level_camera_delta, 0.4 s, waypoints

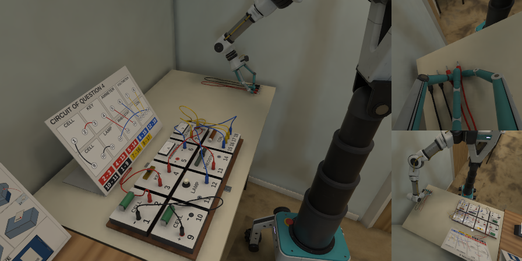R 310 703 1292, 56 77 -31, -83 47 -31, 14, tips 0 -1 197, 15 11 196, 18 -11 178. Base. Camera 711, 0 60 80, 100 0 0

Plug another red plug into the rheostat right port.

R499496499500500500486t500511495i486491495m499500500 B500500500
